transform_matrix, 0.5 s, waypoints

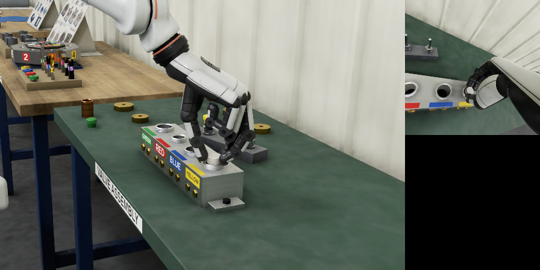R 343 -588 938, 1 0 -100, 68 -73 0, 19, tips 22 44 177, 34 85 178, 9 84 178, -14 61 80, -31 60 72. Base. Camera -371 -1202 1275, 71 64 -31, 68 -73 3
matrix: 0.733 0.680 0.005 0.343 0.680 -0.733 -0.001 -0.588 0.004 0.004 -1.000 0.938; gripper: 0.019; thumb: 0.022 0.044 0.177; index: 0.034 0.085 0.178; middle: 0.009 0.084 0.178; ring: -0.014 0.061 0.080; little: -0.031 0.060 0.072
base: 0.000 0.000 0.000

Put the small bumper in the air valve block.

matrix: 0.727 0.687 0.005 0.343 0.687 -0.727 0.001 -0.588 0.004 0.003 -1.000 0.934; gripper: 0.018; thumb: 0.022 0.043 0.177; index: 0.034 0.086 0.178; middle: 0.009 0.085 0.177; ring: -0.014 0.061 0.079; little: -0.031 0.060 0.073
